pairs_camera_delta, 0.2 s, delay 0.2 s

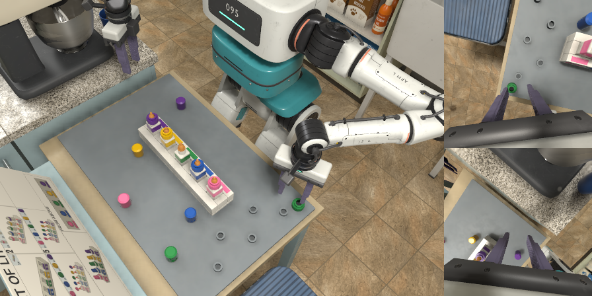R -277 -259 1204, -1 57 82, 33 -77 54, 48. L 190 122 1060, -1 57 82, -89 -38 26, 52. Base. Camera 1019, 1 -57 -82

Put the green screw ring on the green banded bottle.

R: position x=+0 y=+0 z=+0 rotation rx=+0.0 ry=-0.1 rz=+0.0 | L: position x=+30 y=+12 z=+14 rotation rx=+0.1 ry=-4.3 rz=-7.1 | base forward=+0 left=+0 turn_left=+0.0
